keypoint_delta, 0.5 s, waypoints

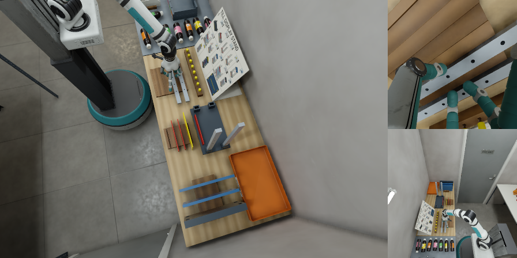R -101 978 668, 1 100 0, 96 -1 26, 37, tips 0 -27 147, 113 -36 129, 15 21 147, -15 22 146, -113 -36 129. Base. Camera 1026, 3 95 31, 100 -3 0

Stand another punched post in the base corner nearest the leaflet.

R499525500505499501497499499t500500500i500500500m500500500r500499501l500500500 B500500500
